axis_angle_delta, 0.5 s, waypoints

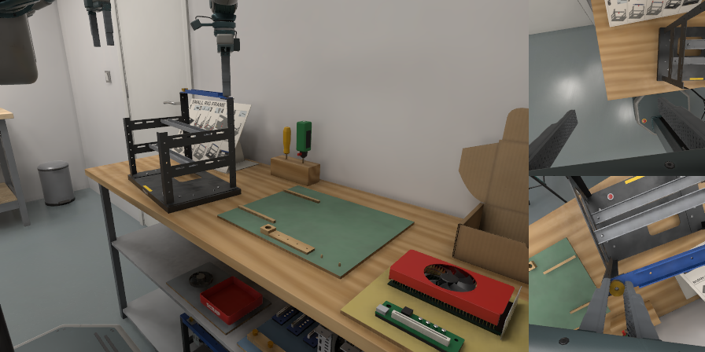R 610 -190 1139, 0 0 -100, 60 80 0, 22. L 472 400 1306, 0 0 -100, 0 -100 0, 128. Base. Camera -76 -1057 1219, 67 68 -31, 71 -70 0

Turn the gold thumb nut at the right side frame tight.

right position: 0.0 0.1 0.0; rotation: 0.00 0.00 -1.00 67.4; gripper: 0.0
left position: 0.0 0.0 0.0; rotation: 0.98 -0.22 0.00 0.1
base: 0.0 0.0 0.0
